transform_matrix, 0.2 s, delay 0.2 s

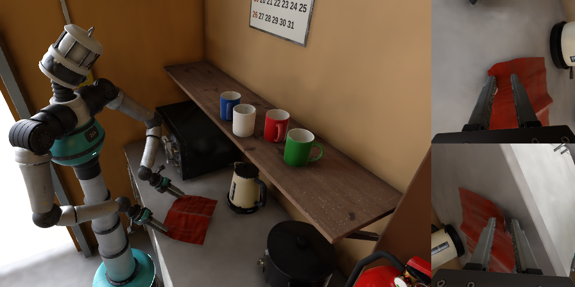R 338 -20 29, 63 20 -75, -76 -3 -65, 26. L 326 204 34, 61 30 -74, 77 1 64, 26. Camera 790 -709 1055, -23 79 -57, 96 29 0
right matrix: 0.155 -0.759 0.633 0.338 -0.979 -0.033 0.200 -0.020 -0.131 -0.651 -0.748 0.029; gripper: 0.026
left matrix: -0.199 0.768 0.609 0.326 0.955 0.014 0.295 0.204 0.218 0.640 -0.736 0.034; gripper: 0.026

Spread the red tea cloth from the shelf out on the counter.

right matrix: 0.155 -0.760 0.631 0.323 -0.978 -0.028 0.207 -0.021 -0.139 -0.649 -0.748 0.036; gripper: 0.029
left matrix: -0.199 0.768 0.608 0.312 0.955 0.014 0.296 0.204 0.218 0.640 -0.737 0.041; gripper: 0.029
